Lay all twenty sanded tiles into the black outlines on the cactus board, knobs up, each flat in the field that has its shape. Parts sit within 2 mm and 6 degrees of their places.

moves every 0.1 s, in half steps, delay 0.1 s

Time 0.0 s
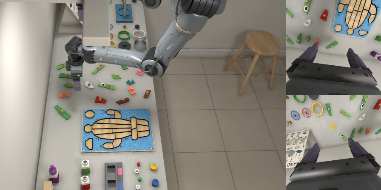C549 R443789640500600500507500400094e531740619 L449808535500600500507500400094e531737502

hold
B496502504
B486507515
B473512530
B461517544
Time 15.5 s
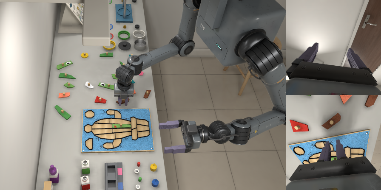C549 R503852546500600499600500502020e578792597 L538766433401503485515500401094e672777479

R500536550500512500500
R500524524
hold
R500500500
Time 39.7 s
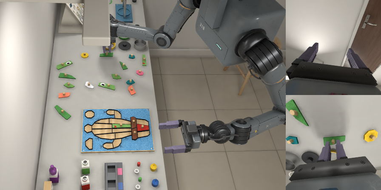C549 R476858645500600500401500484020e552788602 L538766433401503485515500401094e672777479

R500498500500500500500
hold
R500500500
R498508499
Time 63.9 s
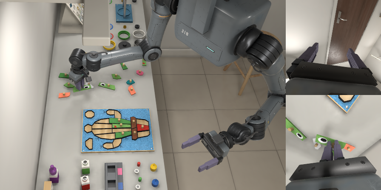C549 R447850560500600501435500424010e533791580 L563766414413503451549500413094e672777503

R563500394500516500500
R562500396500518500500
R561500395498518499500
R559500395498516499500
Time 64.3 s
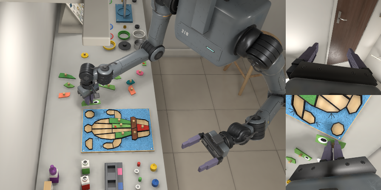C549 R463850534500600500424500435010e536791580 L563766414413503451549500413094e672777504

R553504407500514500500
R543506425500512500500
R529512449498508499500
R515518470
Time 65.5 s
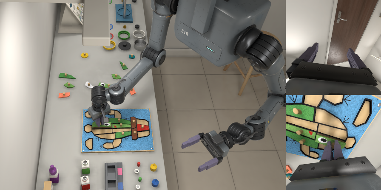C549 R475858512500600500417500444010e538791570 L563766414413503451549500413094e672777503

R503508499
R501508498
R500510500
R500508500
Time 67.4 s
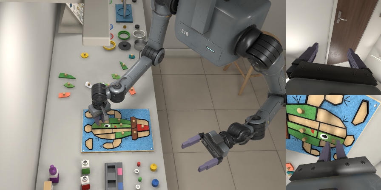C549 R475853513500600500417500444020e536791573 L563766414413503451549500413094e672777503

R479488578
R475494598500498500500
R472498610
R472500614500498500500
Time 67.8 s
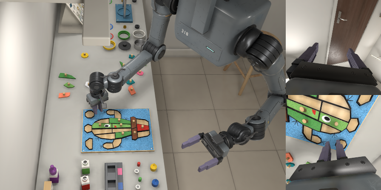C549 R470851533500600500418500443020e541791584 L563766414413503451549500413094e672777503

R472502614
R470502614500498500500
R470500614
R470500614502498501500
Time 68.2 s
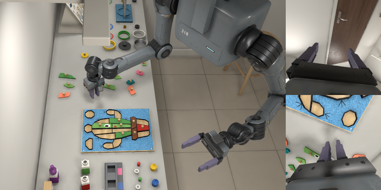C549 R464851558500600499419500442020e547791584 L563766414413503451549500413094e672777503

R470500614
R470500614502498501500
R470500614
R470500615500498500500
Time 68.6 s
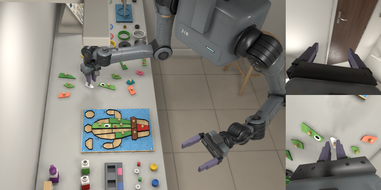C549 R458851580500600500420500440020e546791582 L563766414413503451549500413094e672777503

R470500615
R470498614502498501500
R472498614
R471500616502498501500
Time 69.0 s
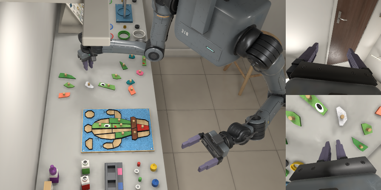C549 R452851605500600499421500439020e537791581 L563766414413503451549500413094e672777503

R470502614
R471508607500498500500
R476518596
R482528573502498501500
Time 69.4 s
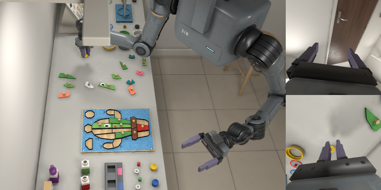C549 R445852633500600499422500438020e520788589 L563766414413503451549500413094e672777503

R488534547
R495524522
hold
hold
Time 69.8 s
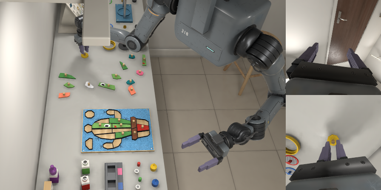C549 R443858642500600500422500437020e515787591 L563766414413503451549500413094e672777503

hold
R503514499
R503524497
R502524496
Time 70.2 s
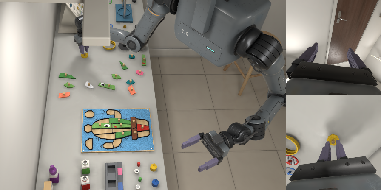C549 R443860641500600500422500437020e515787591 L563766414413503451549500413094e672777503

R500520500
R499512502
hold
hold
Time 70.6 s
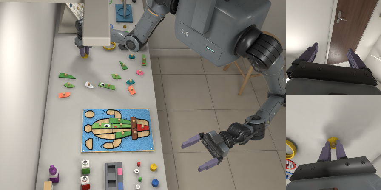C549 R443863641500600500422500437020e514787591 L563766414413503451549500413094e672777503

R500498500500500500479
hold
R500500500
hold
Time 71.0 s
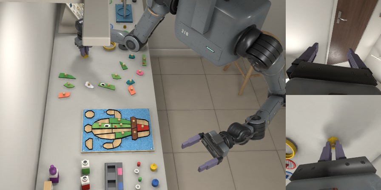C549 R443863641500600500422500437011e515787591 L563766414413503451549500413094e672777503

hold
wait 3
R500476500
R500452496
R502448486501498498500
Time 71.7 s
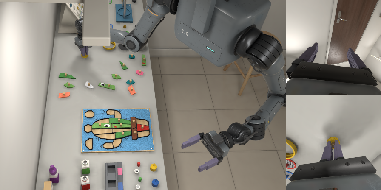C549 R443859641500600500422500437010e516787591 L563766414413503451549500413094e672777503

R506458472499496497500
R508468447498492499500
R512478422500486500500
R516490402500484500500
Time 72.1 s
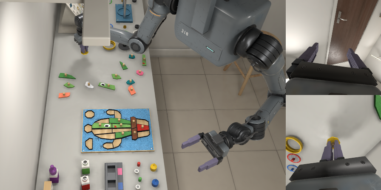C549 R444850632500600500425500434010e524789588 L563766414413503451549500413094e672777504

R518498392500484500500
R518500388500482500500
R516500387498480499500
R516500387498482499500
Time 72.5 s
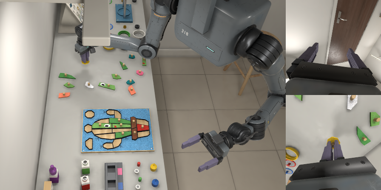C549 R448850609500600501435501424010e535791583 L563766414413503451549500413094e672777504

R518500388498482499500
R518502388500482500500
R518502388500482500500
R516500387497482501500
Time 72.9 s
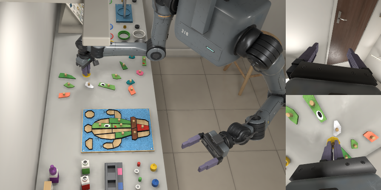C549 R452850584500600501446501416010e541791583 L563766414413503451549500413094e672777504

R516500387498482499500
R516498387498482499500
R517498390500482500500
R518500388500482500500
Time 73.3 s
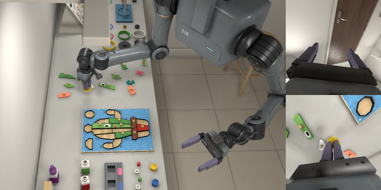C549 R455850562500600500457501410010e542791582 L563766414413503451549500413094e672777504

R517502390498482499500
R515504400498484499500
R512506418500486500500
R508510447499490502500
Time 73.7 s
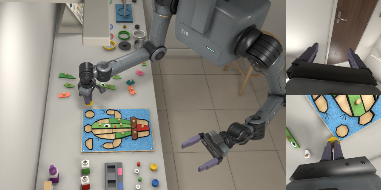C549 R459850536500600501470501405010e536791579 L563766413413503451549500413094e672777504

R505516469
R504530486498498499500
R502538496
R500526500
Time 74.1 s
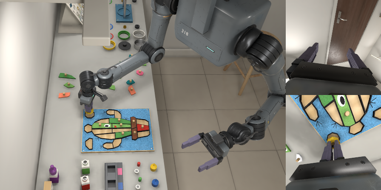C549 R460855530500600500474500404010e536791575 L563766414413503451549500413094e672777504

R499508502
hold
hold
R502504501
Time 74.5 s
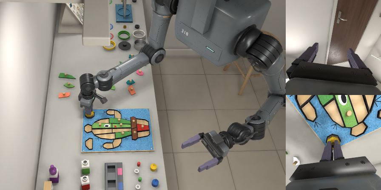C549 R460858530500600500473500404010e537791575 L563766414413503451549500413094e672777503

R502510501
R500510500
R498508499
R500508500
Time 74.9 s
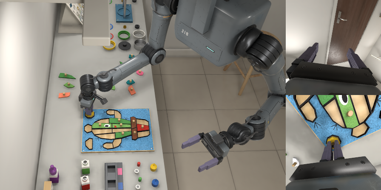C549 R460860530500600500473500404010e537791574 L563766414413503451549500413094e672777503

R500508500
R500506500
R500502500
hold
hold
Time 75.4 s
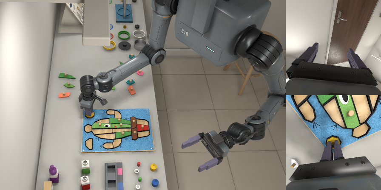C549 R460861530500600500473500404010e537791574 L563766414413503451549500413094e672777503

R500500500500500500510
hold
hold
hold
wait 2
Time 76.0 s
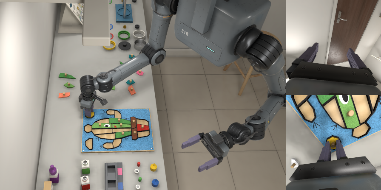C549 R461861530500600500473500404020e537791574 L563766414413503451549500413094e672777503

R500488500
R500462500
R499454508500496500500
R498466521500490500500
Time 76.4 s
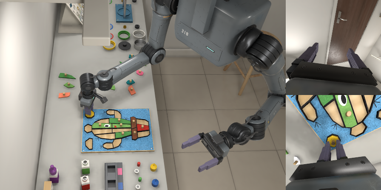C549 R460855530500600500474500403020e537791575 L563766414413503451549500413094e672777503

R497480542500478500500
R495486563500464500500
R491492586500452500500
R488496599500444500500
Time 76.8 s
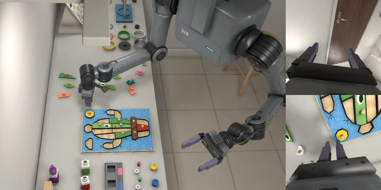C549 R459851544500600500500500400020e541791581 L563766414413503451549500413094e672777503

R486500607500440500500
R488500608500438500500
R489506606502440501500
R488514599502444501500
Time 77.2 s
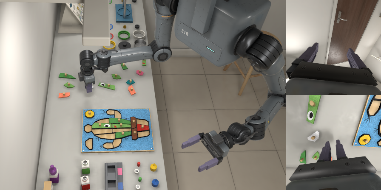C549 R456851567500600500544500410020e546791580 L563766414413503451549500413094e672777503

R491524581500454500500
R495534557500468500500
R495530531500482500500
R496514514
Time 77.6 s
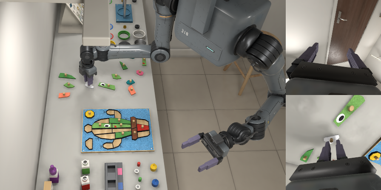C549 R455857580500600499565499424020e545791579 L563766414413503451549500413094e672777503

R498502504502498501500
hold
hold
R501512498
